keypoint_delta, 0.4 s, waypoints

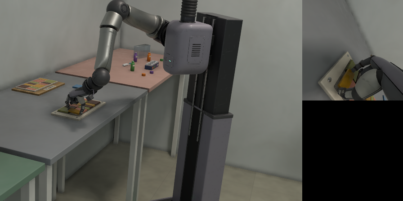R -262 575 1601, -5 98 21, -95 -12 30, 28, tips 13 12 104, 12 67 105, 6 38 53, -8 36 47. Base. Camera 605, 3 30 95, 100 -9 0

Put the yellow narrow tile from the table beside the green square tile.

R505504496483498504512501495t501514498i501487498m500500500r500500500 B500500500
